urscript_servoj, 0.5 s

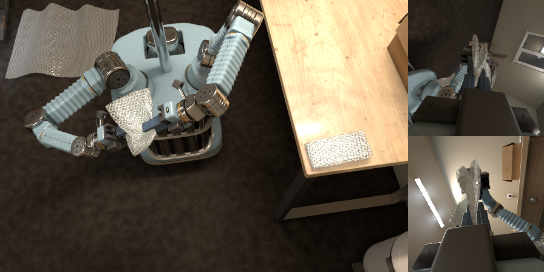R joints 64 80 106 121 24 30 -2, 432 -87 898, 0 86 51, 0 51 -86, 9. L joints -10 13 17 86 35 66 16, 454 -47 922, 0 -86 -50, 0 -50 86, 10. Torso joints 241. Camera 950 89 1930, -40 2 -91, 14 99 -4
servoj([1.1140, 1.3885, 1.8428, 2.1044, 0.4225, 0.5263, -0.0384]) # right
rq_move(231) # right
servoj([-0.1831, 0.2276, 0.2905, 1.5086, 0.6095, 1.1505, 0.2769]) # left
rq_move(227) # left
set_torso([0.241])

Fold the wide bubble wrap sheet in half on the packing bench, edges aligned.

servoj([1.1135, 1.3901, 1.8433, 2.1046, 0.4229, 0.5249, -0.0395]) # right
rq_move(240) # right
servoj([-0.1807, 0.2260, 0.2907, 1.5114, 0.6129, 1.1471, 0.2690]) # left
rq_move(102) # left
